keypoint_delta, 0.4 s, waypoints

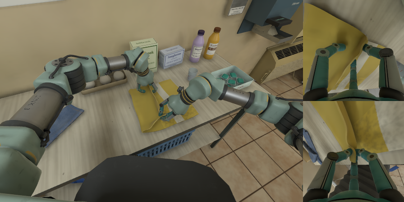R 52 534 353, -54 84 3, 63 42 -65, 0, tips 0 -9 147, 6 5 147, -4 5 147. L -16 557 556, 16 96 22, 9 -23 97, 46, tips 0 31 147, 27 -15 147, -26 -16 147. Base. Head 5 50. Camera 1451, 0 77 64, 100 0 0

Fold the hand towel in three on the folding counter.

R500500500472481529528519471t500532477i465478465m535477464 L503500503491506483493498511t500492500i492505500m507505500 B500500500
